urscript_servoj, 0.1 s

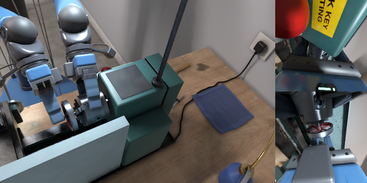R joints -22 27 74 -22 -47 -62, 746 -10 198, 85 5 -53, 53 -1 85, 22. L joints -12 23 81 -3 -49 -81, 744 77 199, 82 -14 -56, 57 0 82, 81. Torso joints 818. Camera 1053 -46 682, -48 41 -78, 50 85 14
servoj([-0.3875, 0.4692, 1.2975, -0.3851, -0.8207, -1.0830]) # right
rq_move(195) # right
servoj([-0.2172, 0.4077, 1.4182, -0.0474, -0.8522, -1.4123]) # left
rq_move(34) # left
set_torso([0.818])

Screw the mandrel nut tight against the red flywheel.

servoj([-0.4166, 0.4038, 1.2529, -0.7404, -0.5655, -0.7699]) # right
servoj([-0.2171, 0.4084, 1.4171, -0.0472, -0.8534, -1.4216]) # left
rq_move(60) # left
